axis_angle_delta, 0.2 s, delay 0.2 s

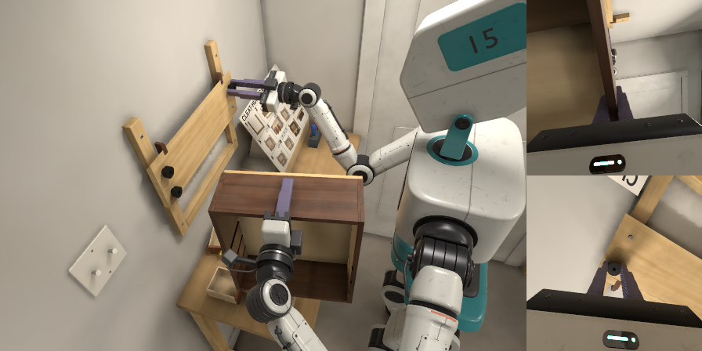R 723 -166 475, 100 9 0, -9 94 -33, 29. L 376 203 494, 26 -97 0, 0 0 100, 12. Base. Camera 156 656 1040, 37 -60 -70, -90 -42 -11

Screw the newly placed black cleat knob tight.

right position: -0.1 0.1 0.0; rotation: -0.98 -0.08 -0.18 0.5; gripper: 4.2
left position: -0.1 0.0 0.4; rotation: -0.95 -0.30 -0.01 0.5; gripper: 0.0
